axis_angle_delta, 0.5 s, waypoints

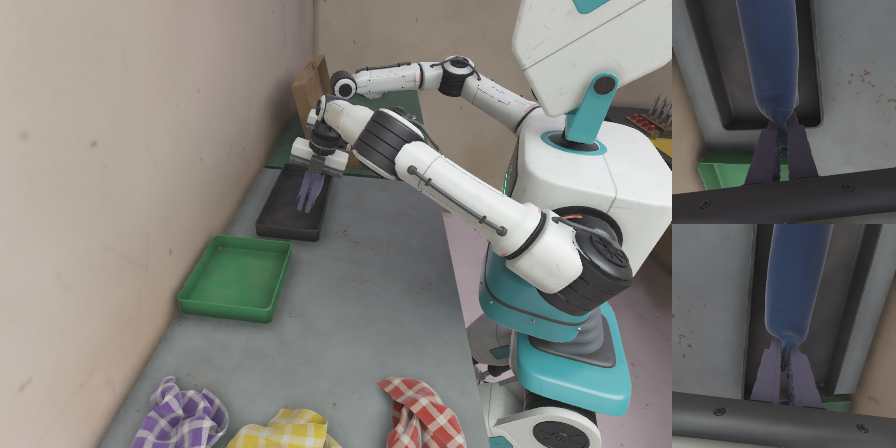R 644 -211 92, 24 6 -97, 93 27 25, 8. L 586 -12 94, 23 8 -97, -93 -26 -24, 8. Base. Camera 217 713 624, 29 -76 -58, -92 -39 4

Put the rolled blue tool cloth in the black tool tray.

right position: 3.1 -0.2 -1.3; rotation: 0.17 -0.97 0.17 2.8; gripper: 0.5
left position: 2.8 -0.3 -1.4; rotation: 0.12 -0.98 0.17 2.7; gripper: 0.4
base: 0.0 0.0 0.0
